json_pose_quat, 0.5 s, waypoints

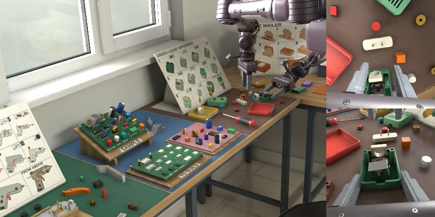R 450 -84 759, 21 87 -45, 97 -23 -1, 65. L 494 19 824, 0 0 -100, 89 -45 0, 40. Base. Camera -827 1508 1478, 75 -56 -36, -62 -78 -6
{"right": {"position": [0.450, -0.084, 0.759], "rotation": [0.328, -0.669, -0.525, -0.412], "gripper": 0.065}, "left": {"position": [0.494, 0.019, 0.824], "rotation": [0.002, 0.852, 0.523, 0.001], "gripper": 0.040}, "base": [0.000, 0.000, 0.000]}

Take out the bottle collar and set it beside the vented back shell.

{"right": {"position": [0.450, -0.084, 0.758], "rotation": [0.327, -0.670, -0.525, -0.410], "gripper": 0.056}, "left": {"position": [0.466, -0.019, 0.794], "rotation": [0.000, 0.785, 0.619, -0.002]}}
